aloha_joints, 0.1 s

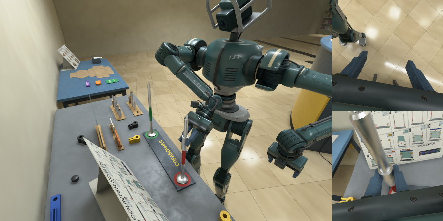R joints 104 -11 -121 101 46 -84 -51, 473 77 259, 83 -6 -55, -7 -100 0, 23. L joints 77 86 -103 120 87 -92 25, 230 400 167, -43 7 -90, 17 99 0, 82. Torso joints 489. Base. Camera 895 388 721, -61 -60 -52, -70 71 0
[1.348, 1.503, -1.805, 2.098, 1.522, -1.598, 0.443, 0.75, 1.808, -0.189, -2.119, 1.758, 0.811, -1.473, -0.891, 0.21, 0.489, 0.000, 0.000, 0.000]

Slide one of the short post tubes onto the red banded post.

[1.350, 1.502, -1.804, 2.099, 1.524, -1.601, 0.444, 0.75, 1.644, -0.180, -2.140, 1.697, 0.676, -1.510, -0.904, 0.00, 0.488, 0.000, 0.000, 0.000]
